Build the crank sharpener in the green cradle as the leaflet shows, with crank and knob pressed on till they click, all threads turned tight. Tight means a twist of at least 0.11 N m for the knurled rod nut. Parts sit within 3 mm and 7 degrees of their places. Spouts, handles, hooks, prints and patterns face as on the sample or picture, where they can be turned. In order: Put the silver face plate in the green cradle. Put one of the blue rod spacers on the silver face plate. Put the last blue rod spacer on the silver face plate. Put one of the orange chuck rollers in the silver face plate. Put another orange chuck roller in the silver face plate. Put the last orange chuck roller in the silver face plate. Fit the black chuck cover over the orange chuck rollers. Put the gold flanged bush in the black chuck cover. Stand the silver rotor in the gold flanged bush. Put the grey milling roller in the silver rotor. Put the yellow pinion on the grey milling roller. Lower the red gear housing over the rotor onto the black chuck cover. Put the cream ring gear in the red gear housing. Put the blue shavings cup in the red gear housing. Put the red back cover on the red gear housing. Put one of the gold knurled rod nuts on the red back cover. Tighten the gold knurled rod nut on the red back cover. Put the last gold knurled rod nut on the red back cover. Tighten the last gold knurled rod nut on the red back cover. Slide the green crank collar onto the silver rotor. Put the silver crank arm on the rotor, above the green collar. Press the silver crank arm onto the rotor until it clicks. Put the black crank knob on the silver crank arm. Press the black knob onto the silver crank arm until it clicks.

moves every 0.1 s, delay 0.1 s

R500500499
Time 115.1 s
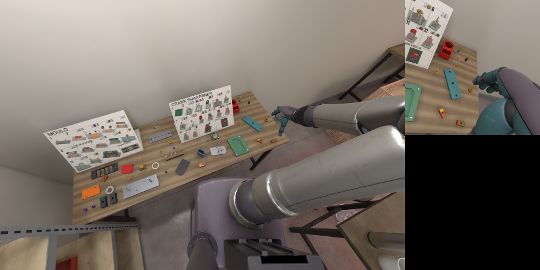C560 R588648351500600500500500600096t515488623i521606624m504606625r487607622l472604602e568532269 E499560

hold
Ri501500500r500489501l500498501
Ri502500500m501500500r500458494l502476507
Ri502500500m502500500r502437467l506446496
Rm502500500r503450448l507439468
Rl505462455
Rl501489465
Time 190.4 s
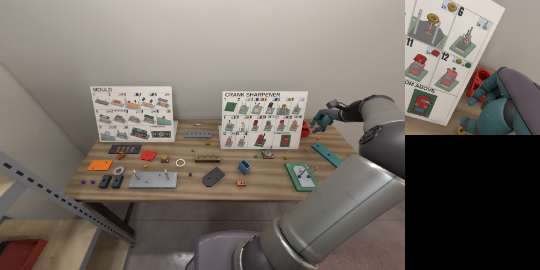C545 R629619378482598503519500598009t515530625i515564626m507544574r490540566l479539559e578547285 E500545

hold
hold
hold
hold
hold
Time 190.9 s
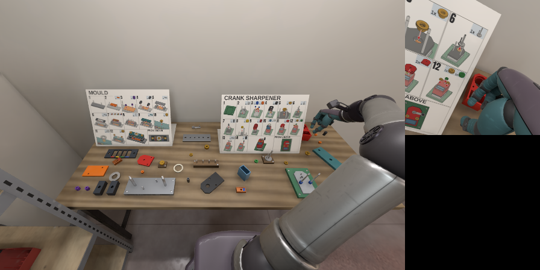C545 R629618378483598504519500598009t515530625i515564626m507544574r490540566l479539559e578547286 E500545

hold
hold
R500494499500504500500t500499500i500501500
R502490500500509499500t500498500i499502500
R506488500500515499500
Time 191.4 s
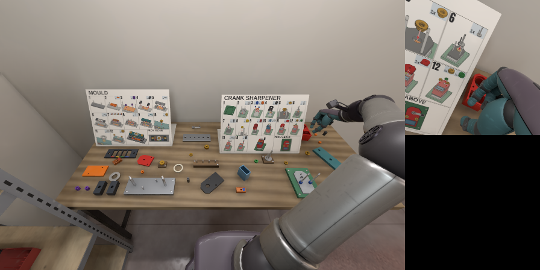C545 R629618378482598504520500598009t515530625i515564626m507544574r490540566l479539559e578547286 E500545

R511489501500519498500i500502500
R517494502500522498500
R520498504499523498500
R523504505499524498500
R526508506499525498500
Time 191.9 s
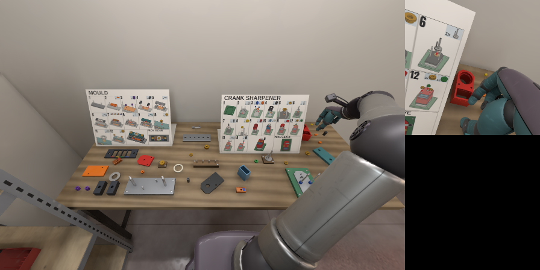C545 R634615379486599507543500590012t515528625i515566626m507544574r490540566l479539559e573544287 E500545

R528511507499525498500
R530514508499525498500
R531517508499525498500
R531521509499525498500
R532524509499525498500
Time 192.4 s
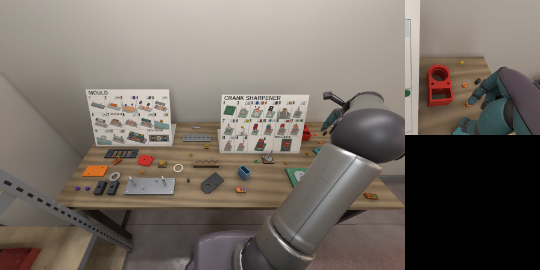C545 R645620382490599509570500571012t515528625i515566626m507544574r490540566l479539559e571548296 E500545

R532529510499524498500
R531535510498524499500
R529541509498524499500
R524547508498523499500
R519550506499521498500
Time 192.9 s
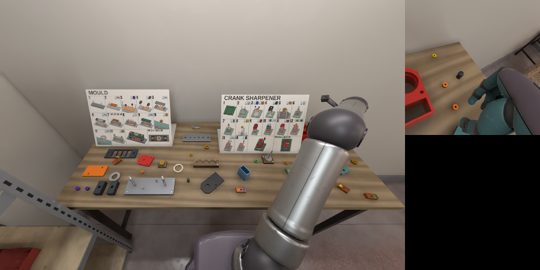C545 R658632386494599510590501544012t515528625i515566626m507544574r490540566l479539559e571559311 E500545

R511546504499515499500
R506537501500510499500
R502523500
hold
hold
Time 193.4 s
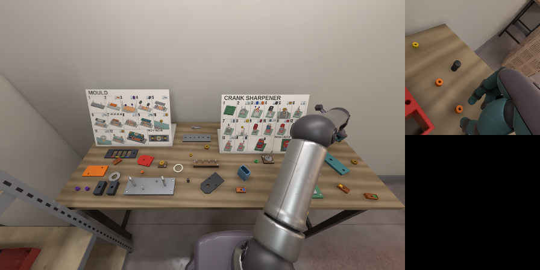C545 R663649387497600509597500526012t515528625i515566626m507544574r490540566l479539559e572570321 E500545

hold
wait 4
R499499498
hold
hold
hold
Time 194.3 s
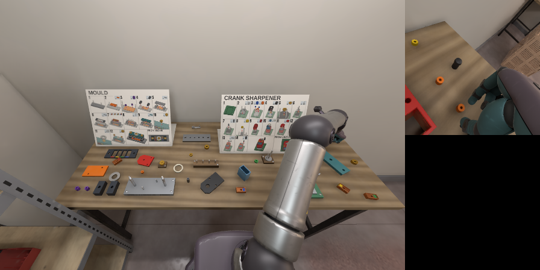C545 R663650387498600509597500525012t515528625i515566626m507544574r490540566l479539559e571571321 E500545

R502504504500501500500
R503509508
R504513508
R502514505
hold
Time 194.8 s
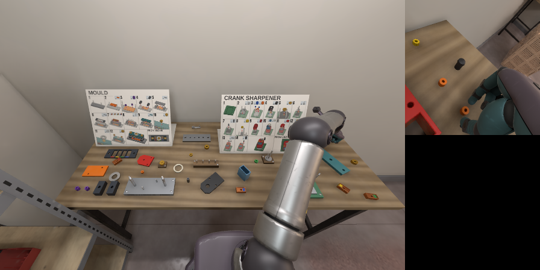C545 R664653389498600509597500524012t515528625i515566626m507544574r490540566l479539559e572574323 E500545

hold
hold
hold
Rt500506500i500494500
hold
Rt500506500i500493500
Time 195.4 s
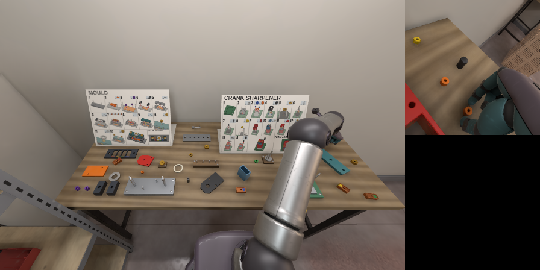C545 R664655390498600509597500524008t515531625i515563626m507544574r490540566l479539559e573575324 E500545

Rt500506500i501493500
Rt500506500i501493500
Rt501504498i501495498
Rt501508497i501491496m500500498r500500498l500500498
Rt501513495i502487494m500500497r500500497
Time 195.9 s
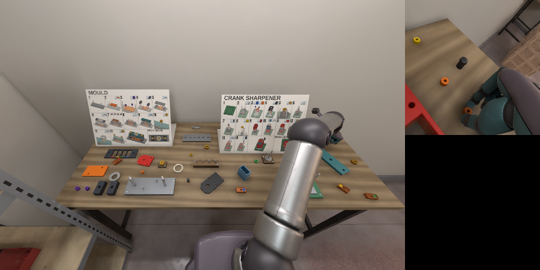C545 R664654390498600509597500524002t515534625i516558626m507544574r490540566l479539559e573575324 E500545

Rt501513496i502488496m500500497r500500497l501500497
Rm500500497r500500497
Rt502512496m500500497r500500497l501501498
Rm500500497r500500497l500500498
hold
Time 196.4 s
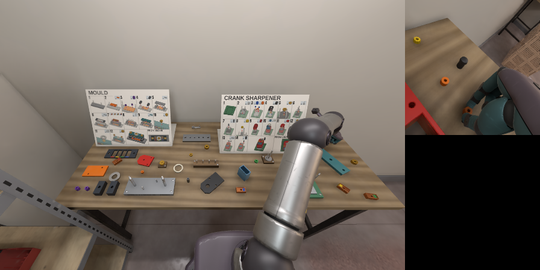C545 R664655390498600509597500524001t515535624i516558626m507544569r490540561l479540555e573575324 E500545

Rt501511496m500500497r500500497l500500498
hold
Rm500500497r500501498l500501498
R499497499
R499487499m500500497r500501499l500501498
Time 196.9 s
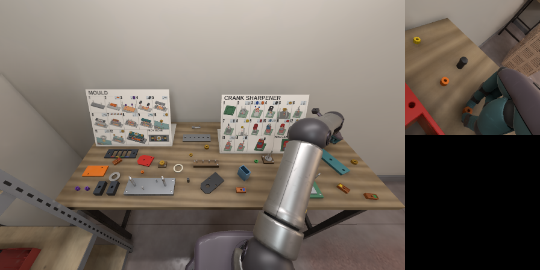C545 R664655390498600509597500524001t515535624i516558626m507544565r490540558l479540553e573575324 E500545

R499473498500499500500
R495456493500495500500m500501498r499501499l500501499
R489445486500490500500
R479445474500484500500
R470453463500479500500r500502499
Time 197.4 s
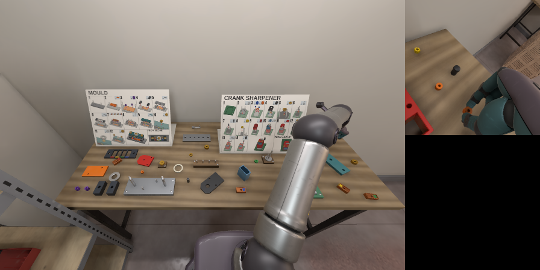C545 R662642388497600509595500530001t515535624i516558626m507545562r490542557l478542551e572569320 E500545

R461466454500476500500
R455477449500474500500
R451484446500475500500
R450488444500475500500
R449490444500476500500
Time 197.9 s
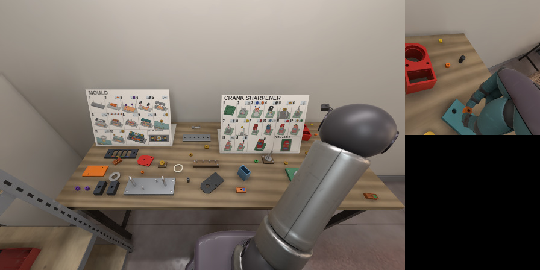C545 R647630370495600508581500558001t515535624i516558626m507545562r490543556l478542551e567547298 E500545

R450490443500477500500
R450490444500477500500
R450490444500478500500
R452490446499479501500
R455491450499481501500
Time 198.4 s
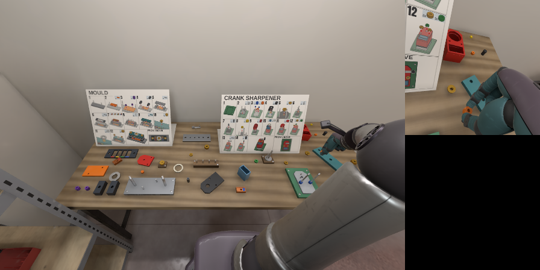C545 R627627349493600506560499580001t515535624i516558626m507545562r490543556l478542551e559535273 E500545

R463496460500485501500
R473502471500490501500
R484504483500494501500
hold
hold
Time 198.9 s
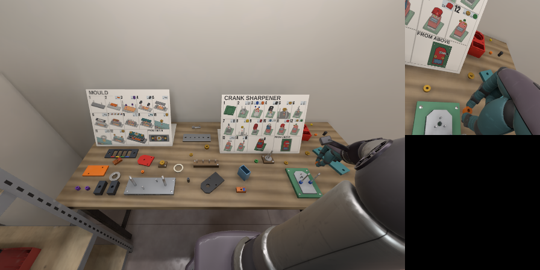C545 R615626336492600504546500589001t515535624i516558626m507545562r490543556l478542551e548531263 E500545

hold
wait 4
R501500500
hold
hold
hold
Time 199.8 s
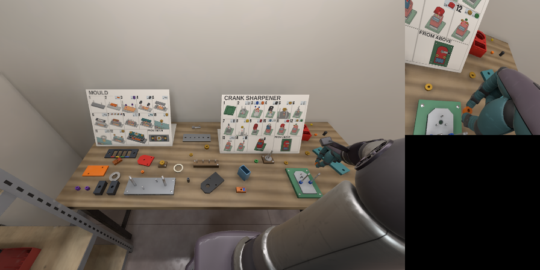C545 R615626335492600504545500589001t515535624i516558626m507545562r490543556l478542551e548531263 E500545

hold
R496507497500498500500
R494515494501496500500
R494526494501496501500
R497532496
R499536499500498501500
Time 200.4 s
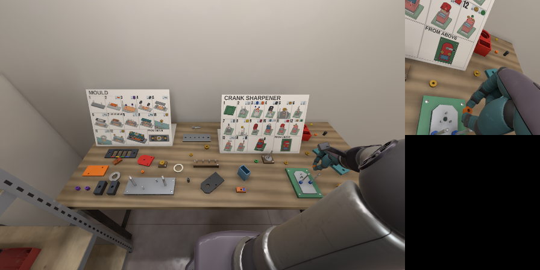C545 R614631334491599505542500591001t515535624i516558626m507545562r490543556l478542551e549531263 E500545

R500537499500499500500
R500534500
R499529499
R500520499
Rt500510497i502487495
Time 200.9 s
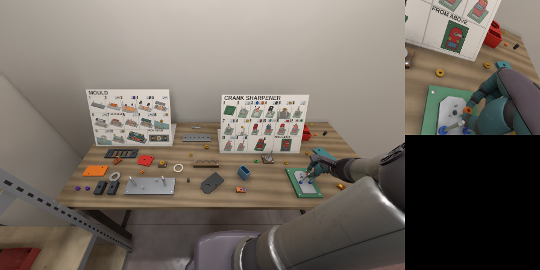C545 R613644334491599504541500591001t515535624i516558626m507545562r490543556l478542551e559534265 E500545

hold
hold
hold
hold
R500500500500500501500
R500502500501500502500
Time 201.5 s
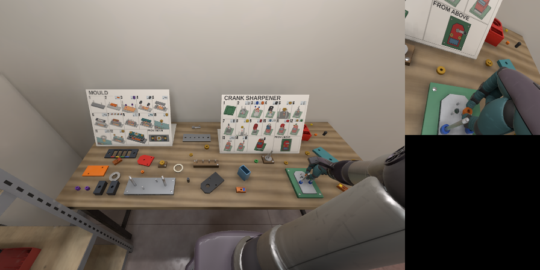C545 R614646334491599504541500591002t514534624i516557625m507545562r490543556l478542551e561534265 E500545

hold
R500503499
R500503499
R499504499
R499505500
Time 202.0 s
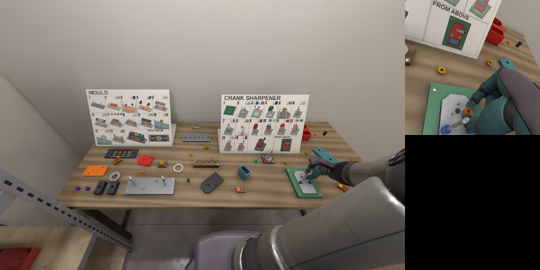C545 R614647334489599505541500591002t514534624i516557625m507545562r490543556l478542551e562535265 E500545

R499505500
R500505500
R500505499
Rt502512497i502489496
hold
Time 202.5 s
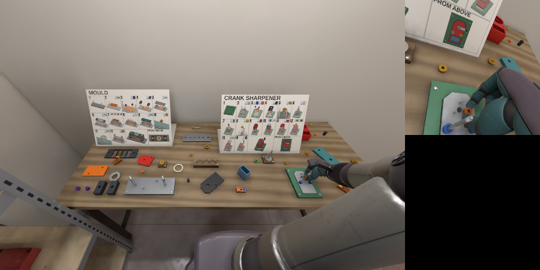C545 R614649334489599505541500591002t514534624i516557625m507545562r490543556l478542551e564535265 E500545

hold
hold
Rt501506498i501494498
Rt500499500i500499500
Rt500498500i500502500
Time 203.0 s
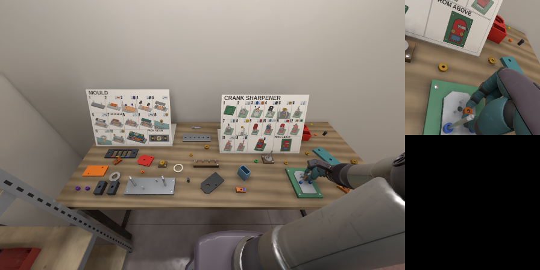C545 R614650334489599505541500591003t515534625i516558625m507545562r490543556l478542551e564536265 E500545

Rt500496500i499504500
Rt500496500
Rt500498500i499503500m500500501
Ri500502500m500499505r500498503l501498502
Rm500499504l501497503
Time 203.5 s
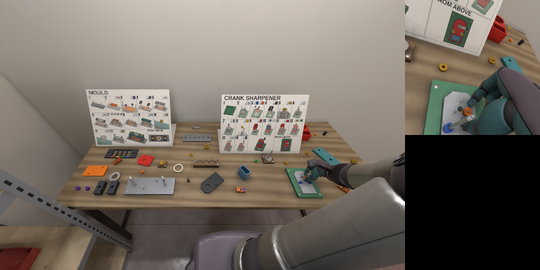C545 R613650334489599505541500591009t514529625i515562626m507545563r490543556l478542551e564536265 E500545

Rm499499507r500498507l500499504
Rt501501500r500500504l500499503
Rr500500503
Rm500500502r500500502l500500502
R500493500m500500502r500500502
R500481500m500500502r500500502l501500502
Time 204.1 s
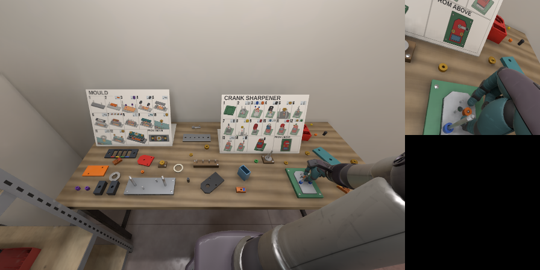C545 R614650334489599505541500591008t515530625i516563626m506543571r490541563l478539556e564536265 E500545

R500468500m500500502r500500502l501500502
R499458500m500500502
R501453501r500499501l500500502
R504450504500502500500
R514456513499507499500
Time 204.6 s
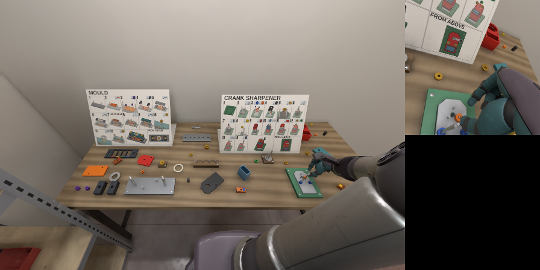C545 R614638334489599505541499591008t515530625i516563626m506543574r490541566l479539559e556533264 E500545

R528469527499513499500
R540481541499517499500
R548488550499518499500
R549488555500517498500
R548485556500516498500
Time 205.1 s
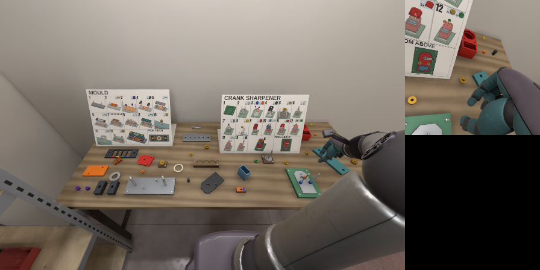C545 R624626345491599505554500584008t515530625i516563626m506543574r490540566l479539560e556533269 E500545

R547483557500515498500
R546481557499514498500
R545481558499514499500
R544482559499513499500
R543486560500513499500
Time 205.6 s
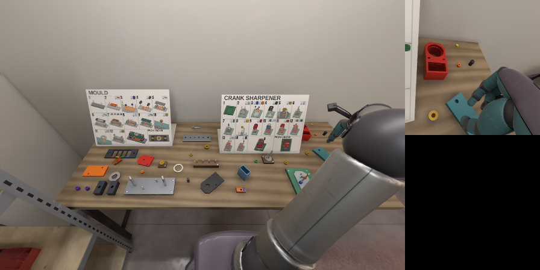C545 R643620367493600506570501571008t515530625i516563626m506543574r490540566l479539560e566541287 E500545

R542492561500513498500
R539503560500513498500
R535518557500512498500
R529535550500510499500
R522551541500509499500
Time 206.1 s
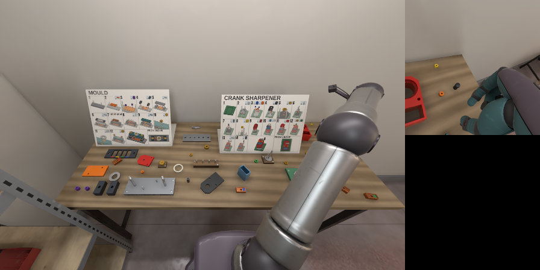C545 R660619390495600505581501558008t515530625i516563626m506543574r490540566l479539560e577561309 E500545

R515560530500507499500
R508564521500506499500
R504558513
R502548507
R501533503
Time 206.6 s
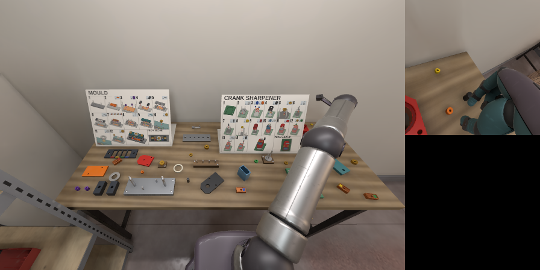C545 R667641402496600505587501550008t515530625i516563626m506543574r490540566l479539560e584582320 E500545

R500519501
hold
hold
R499499499
hold
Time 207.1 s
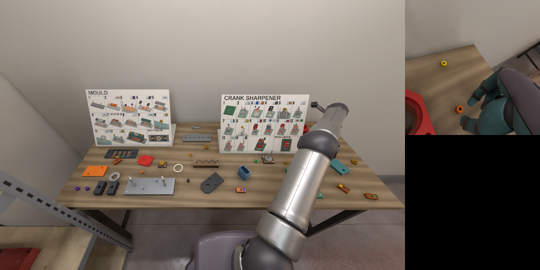C545 R667650403497600505587500549008t515530625i516563626m506543574r490540566l479539560e584586322 E500545

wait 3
R498498499
hold
hold
R499498499
hold
hold
R500505503500501499500t500497500i500503500
R500510507
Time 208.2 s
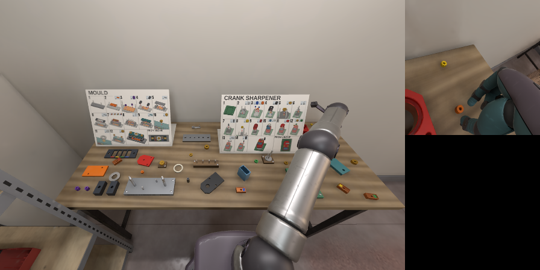C545 R667650403497600505587500549008t515530625i516563626m506543574r490540566l479539560e584585322 E500545

R500514507
R499514505i499501500
hold
hold
R499501499
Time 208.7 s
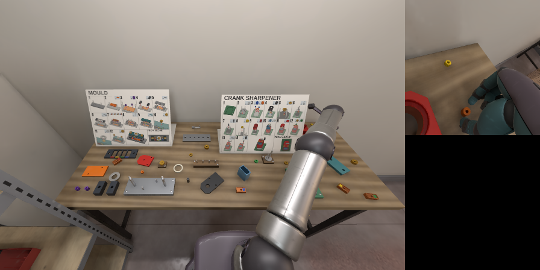C545 R667654405497600505587500549012t515528625i515566626m506543574r490540566l479539560e584590324 E500545

hold
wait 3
Rt500506500i501494500
hold
Rt500506500i501494500
Rt500506500i501494500
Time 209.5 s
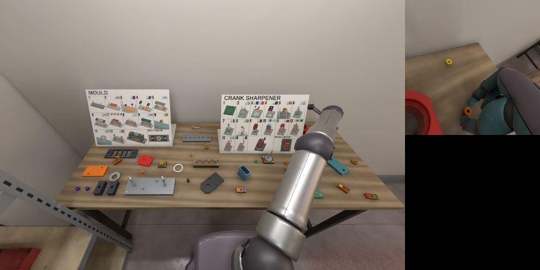C545 R667655405498600505587500549006t515532625i516562626m506543574r490540566l479539560e584590324 E500545

Ri500494500
Rt500502499i500497499
Rt501506497i501493497m500500499r500500499l500500499
Rt501511496i502490496m500500497r500500497l501500497
Rt501513496i502488496
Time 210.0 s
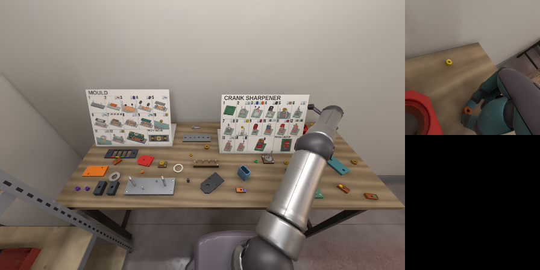C545 R667655405498600505587500549002t515534625i516559626m506543574r490540566l478539560e584590324 E500545

Rm500500497r500500497l501501497
Rm500500497r500500497l501500497
Rm500500497r500500497l500500498
Rm500500497r500500497l500500498
hold
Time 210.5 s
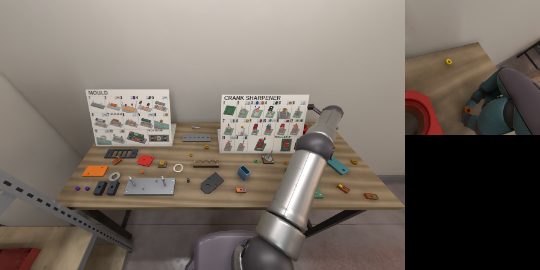C545 R667655405498600505587500549001t515535624i516558626m506544569r490540561l479539555e584590324 E500545

Rm500500497r500501497l500501498
hold
Rm500500497l500501498
hold
R499492499m500501498r499501499l500501499
R499479499
R499461499
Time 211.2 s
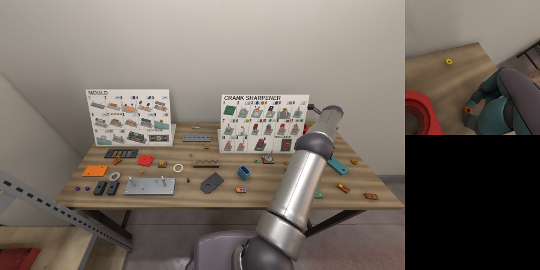C545 R667655405497600505587500549001t515535624i516558626m506544564r490541557l478541552e584590324 E500545

R498444498500498500500m500500499r500502499
R497433495500496500500
R494426492500493500500
R491424487500490500500
R487425482500487500500
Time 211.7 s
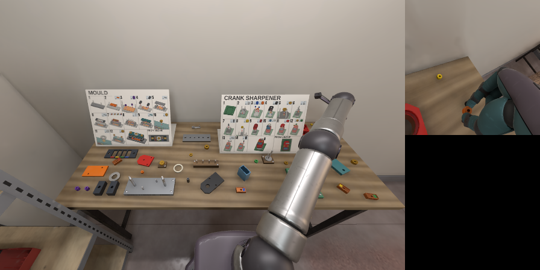C545 R667635405497600505586500551001t515535624i516558626m506545563r490543556l478542551e585584321 E500545

R481430474500484500500
R474437465500481500500
R468449456500478500500
R462463450500475500500
R458479446500474500500
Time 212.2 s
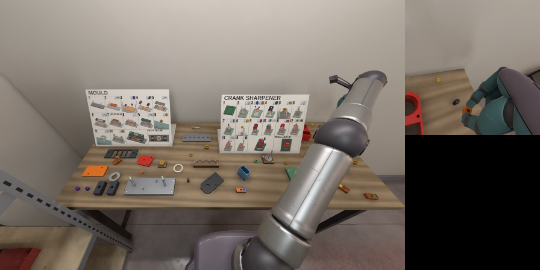C545 R660609395497600504573499568001t515535624i516558626m506545563r490543556l478542551e580564309 E500545

R455492444500473500500
R453502443500473500500
R453510443500473501500
R453517443499473501500
R453522444499473501500
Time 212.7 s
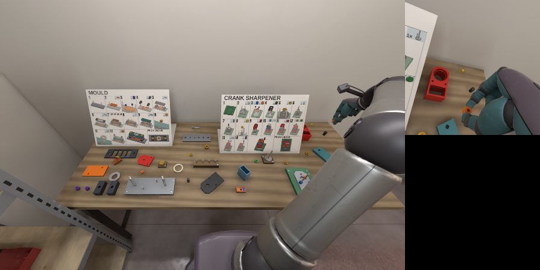C545 R643605374496600503544499590001t515535624i516558626m506545563r490543556l478542551e571543287 E500545

R453526444499473500500
R454529445500473500500
R456531447500473501500
R457533450500473501500
R460535453500474501500
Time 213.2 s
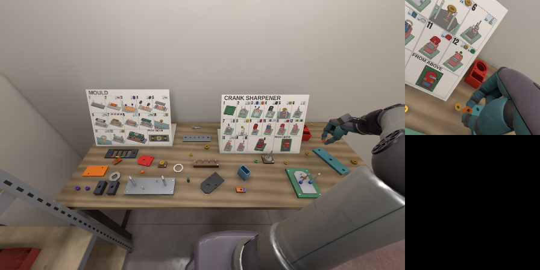C545 R625615353495600501510500600001t515535624i516558626m506545563r490543556l478542551e564536271 E500545

R462537457500474501500
R468537463500474501500
R474538472499475500500t502511497
R483540481499480500500
R491542489
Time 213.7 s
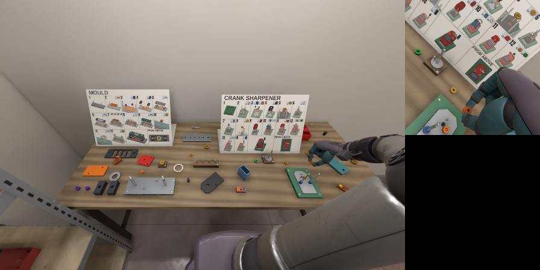C545 R610629337495600499475500597001t515535624i516558626m506545563r490543556l478542551e563535265 E500545

R496540495
R499537498
R499528499
R499518499
hold
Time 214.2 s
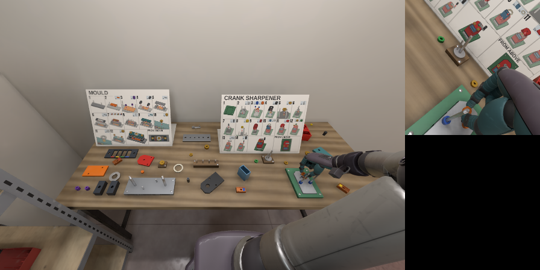C545 R608644334495600498465500594001t516535624i516558626m506545563r490543556l478542551e571538267 E500545

hold
R500500500
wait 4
R500500500
hold
hold
R501501499500499501500
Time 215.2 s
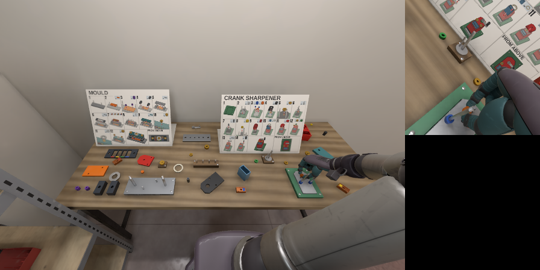C545 R608646334495600498465500594001t516535624i516558626m506545563r490543556l478542551e572539268 E500545

R502502499500499502500
R502502498500499503500
R501502498
R500502499
R500503499
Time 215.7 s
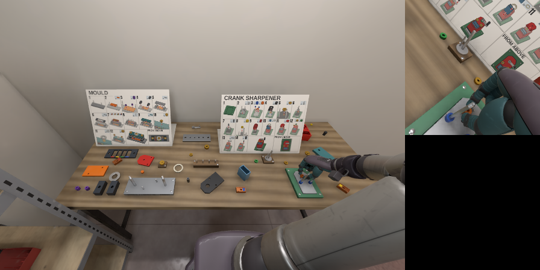C545 R609647334492600497464500593001t516535624i516558626m506545563r490543556l478542551e574540268 E500545

R500504500
R500505500
R499505499
R499505499
R499504499
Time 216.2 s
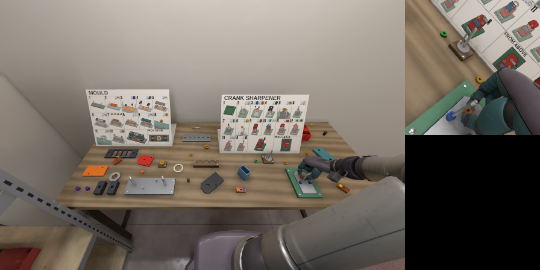C545 R609649334492600497464500593001t516535624i516558626m506545563r490543556l478542551e575541268 E500545

hold
hold
hold
hold
Rt501506498i501494498
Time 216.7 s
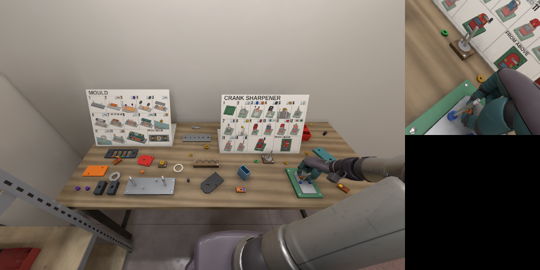C545 R609650334492600498464499593001t516535624i516558626m506545563r490543556l478542551e576541268 E500545

Rt501500500i500499500
Rt500498500i500502500
Rt500496500i500504500
Rt500496500i500504500
Rm500500501
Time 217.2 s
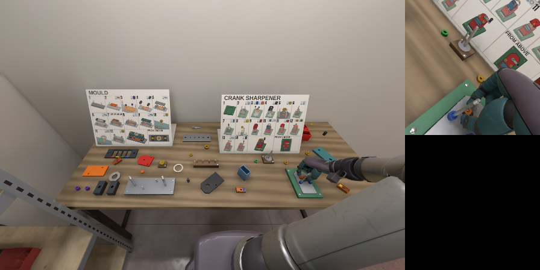C545 R609650334492600497464500593006t516532625i516561626m506545563r490543556l478542551e576541268 E500545

Ri499501500m500500502r500499502l500498504
Rt499500500m500499507r500498506l500499503
Rm500499505r500499504l501498504
Rm500498505r500497504l501499504
Rm500499504r500498504l501499504
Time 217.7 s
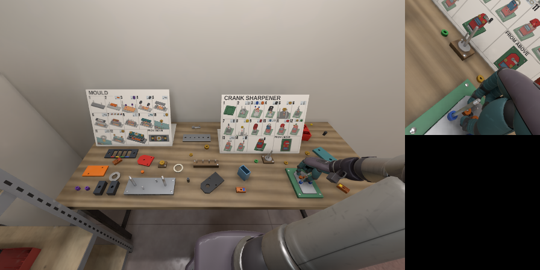C545 R609650334492600497464500593008t515530625i515563626m507543569r490541561l478540555e576541268 E500545

Rl500500503
R500493500
R500481500m500501502r500501501l500500501
R500467499r500501501
R499457499r500501501
